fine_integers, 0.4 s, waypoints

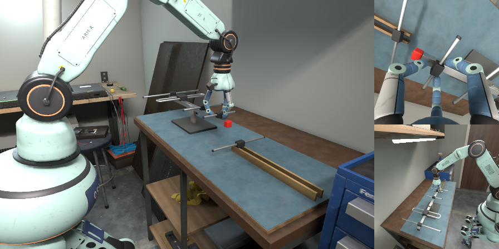R 490 140 128, 0 0 -100, -30 95 0, 42, tips 0 -28 146, 25 15 147, -26 15 146. Base. Camera 215 -677 396, 17 92 -35, 98 -18 0
49042,14004,12758,4733,-31054,-32,4217,0,-2807,14629,2542,1475,14690,-2572,1506,14615,0,0,0

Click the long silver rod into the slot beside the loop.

49476,10872,16758,4753,-31159,-145,4980,0,-3303,14676,2884,1602,14677,-2825,1634,14715,-3,33,0
